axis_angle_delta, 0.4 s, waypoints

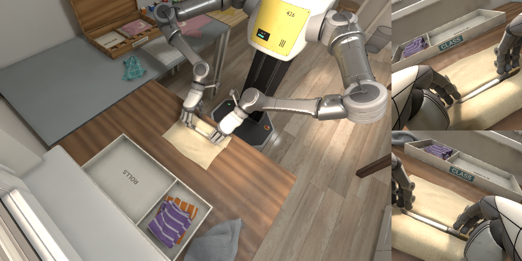R 614 -63 23, 1 24 -97, 100 -1 1, 71, tips 12 8 134, 25 94 135, 7 95 135, -11 95 131. L 608 59 22, 1 -24 -97, -100 1 -1, 68, tips 12 -9 134, 25 -93 135, 6 -93 135, -11 -94 131. Base. Camera 1082 261 774, -46 -31 -83, -63 77 6

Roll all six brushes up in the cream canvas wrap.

right position: 0.4 0.0 0.0; rotation: 0.03 1.00 0.07 0.8; gripper: 6.5; thumb: 0.0 0.2 0.1; index: 0.0 -0.1 0.0; middle: 0.0 -0.3 0.0; ring: 0.0 -0.2 0.0
left position: 0.4 0.0 0.1; rotation: 0.49 0.87 0.00 0.5; gripper: 5.7; thumb: 0.0 -0.8 0.0; index: 0.0 0.6 0.0; middle: 0.0 0.4 0.0; ring: 0.0 0.5 0.0
base: 0.0 0.0 0.0
